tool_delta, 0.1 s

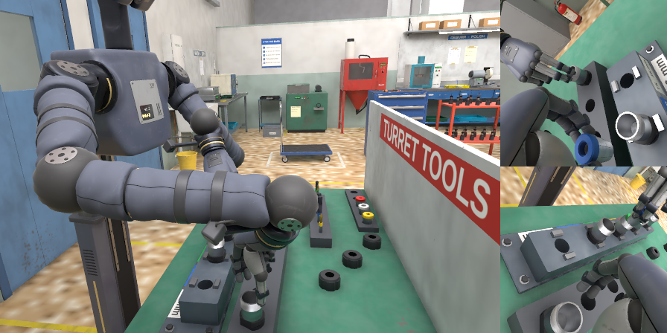R -11 366 485, 0 100 0, -41 0 91, 56, tips 15 11 124, 24 82 125, 7 83 125, -10 40 65, -22 39 59. L -70 317 708, 26 96 3, -10 0 99, 24, tips 15 -25 124, 23 -65 125, 6 -63 125, -10 -43 56, -22 -42 51. Base. Camera 494, -1 29 96, 100 4 0

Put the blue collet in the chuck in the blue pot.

R500500500500500500501t500500500i500500500r500500500l500500500 L525480498502501503485t501481495i498510497m500509496r500500500l500500500 B500500500
